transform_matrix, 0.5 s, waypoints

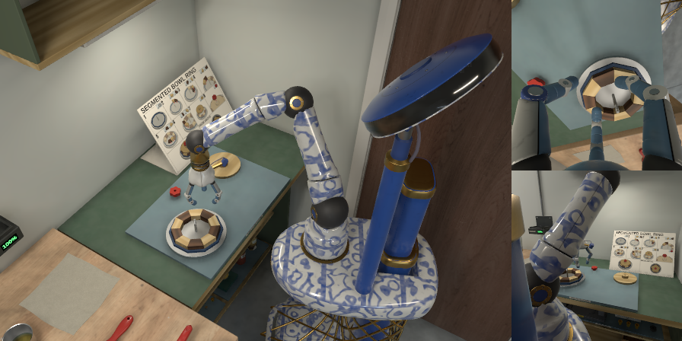R 478 -109 125, 0 -1 -100, -20 98 -1, 61, tips 0 -39 147, 33 20 147, -33 19 147. Base. Camera 161 1000 1380, 9 -70 -70, -99 -12 -1
matrix: -0.979 -0.205 0.001 0.478 -0.205 0.979 -0.008 -0.109 0.001 -0.008 -1.000 0.125; gripper: 0.061; thumb: 0.000 -0.039 0.147; index: 0.033 0.020 0.147; middle: -0.033 0.019 0.147
base: 0.000 0.000 0.000

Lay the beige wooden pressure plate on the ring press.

matrix: -0.979 -0.206 0.001 0.468 -0.206 0.979 -0.004 -0.311 0.000 -0.004 -1.000 0.113; thumb: 0.000 -0.039 0.146; index: 0.033 0.019 0.147; middle: -0.034 0.019 0.147
